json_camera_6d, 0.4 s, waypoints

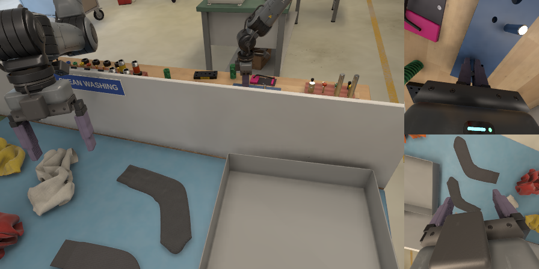R -267 25 527, 13 88 46, -98 18 -6, 94. L 196 -227 1243, 9 74 67, -8 67 -74, 11. Base. Camera 727, -9 -74 -66
{"right": {"position": [-0.267, 0.025, 0.527], "rotation": [0.133, 0.448, -0.884, -0.983, 0.176, -0.059], "gripper": 0.094}, "left": {"position": [0.196, -0.227, 1.243], "rotation": [0.992, -0.015, -0.122, -0.080, 0.672, -0.736], "gripper": 0.011}, "base": [0.000, 0.000, 0.000]}

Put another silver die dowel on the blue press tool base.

{"right": {"position": [-0.267, 0.024, 0.526], "rotation": [0.133, 0.447, -0.884, -0.983, 0.176, -0.059], "gripper": 0.094}, "left": {"position": [0.196, -0.226, 1.244], "rotation": [0.992, -0.012, -0.123, -0.083, 0.673, -0.735], "gripper": 0.026}, "base": [0.000, 0.000, 0.000]}
